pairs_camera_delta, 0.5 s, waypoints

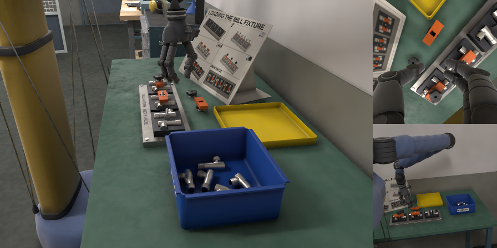R -21 -168 1046, 5 92 38, -69 31 -66, 46, tips 0 -35 176, 15 33 178, -15 34 178. Base. Camera 456, 0 -88 -47

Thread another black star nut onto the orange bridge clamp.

position x=+24 y=+5 z=+39 rotation rx=+3.0 ry=-44.7 rz=-20.9 grip=+1 thumb thumb_x=+0 thumb_y=+0 thumb_z=+0 index index_x=+0 index_y=+0 index_z=+0 middle middle_x=+0 middle_y=+0 middle_z=+0 | base forward=+0 left=+0 turn_left=+0.0
